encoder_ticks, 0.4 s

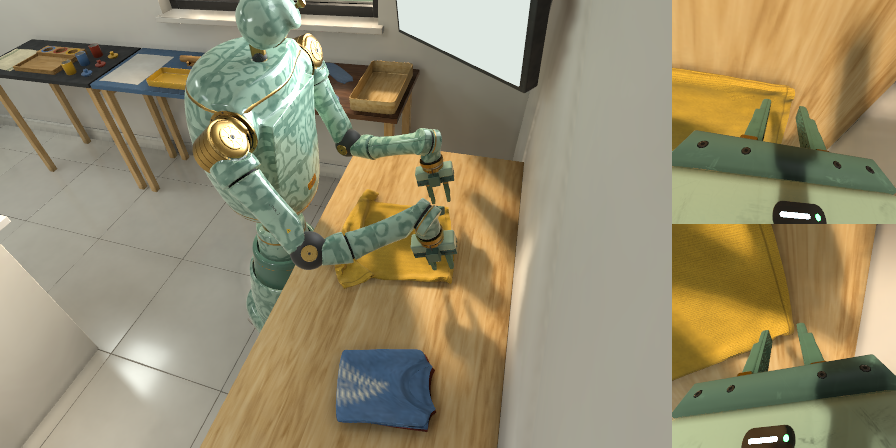R joints 48 17 -46 77 65 -96 -32, 576 -122 61, 28 14 -95, 94 13 30, 36. L joints 27 -3 -12 93 41 -119 153, 522 148 58, 28 -5 -96, 95 18 27, 36. Torso joints 354. Base. Camera 634 -915 1015, -30 64 -71, 94 34 -9
2592,2239,1529,2928,2784,954,1685,36,2350,2018,1908,3103,2519,696,3788,36,354,0,0,2048

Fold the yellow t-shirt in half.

2598,2231,1529,2903,2789,958,1672,36,2357,2018,1911,3083,2523,700,3785,36,354,0,0,2048
